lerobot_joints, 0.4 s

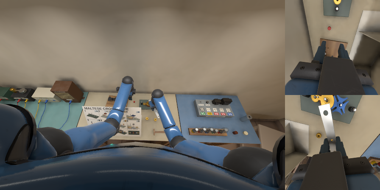R joints -22 9 90 0 -99 -7, 459 -60 128, -1 0 -100, 49 -87 0, 21. L joints -8 17 82 0 -97 -85, 544 148 147, 3 0 -100, -100 6 -3, 39. Torso joints 831. Base. Camera 98 6 941, 51 5 -86, 9 -100 0
{"right_j1.pos": -22.2, "right_j2.pos": 8.6, "right_j3.pos": 89.7, "right_j4.pos": 0.1, "right_j5.pos": -98.5, "right_j6.pos": -7.1, "right_grip.pos": 23, "left_j1.pos": -8.4, "left_j2.pos": 17.2, "left_j3.pos": 81.5, "left_j4.pos": -0.2, "left_j5.pos": -97.0, "left_j6.pos": -85.3, "left_grip.pos": 41, "t1.pos": 831.0, "forward.pos": 0.0, "left.pos": 0.0, "turn_left.pos": 0.0}

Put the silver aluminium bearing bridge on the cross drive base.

{"right_j1.pos": -22.4, "right_j2.pos": 13.3, "right_j3.pos": 84.1, "right_j4.pos": 0.0, "right_j5.pos": -97.5, "right_j6.pos": -24.5, "right_grip.pos": 0, "left_j1.pos": -8.4, "left_j2.pos": 17.2, "left_j3.pos": 81.5, "left_j4.pos": -0.1, "left_j5.pos": -97.0, "left_j6.pos": -85.3, "left_grip.pos": 41, "t1.pos": 831.0, "forward.pos": 0.1, "left.pos": 0.1, "turn_left.pos": 0.0}
